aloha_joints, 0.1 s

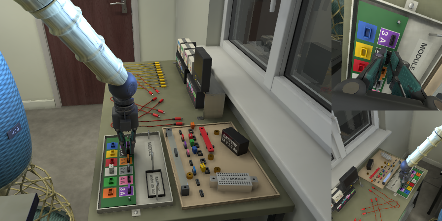R joints 146 -4 38 119 -31 -35 -47, 547 88 42, 0 0 -100, 95 31 0, 13. Torso joints 488. Base. Camera 804 -604 620, -15 84 -51, 98 18 0
[2.547, -0.063, 0.658, 2.081, -0.544, -0.613, -0.828, 0.12, 0.488, 0.000, 0.000, 0.000]

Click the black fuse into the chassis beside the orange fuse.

[2.547, -0.063, 0.658, 2.081, -0.544, -0.613, -0.828, 0.16, 0.488, 0.000, 0.000, 0.000]
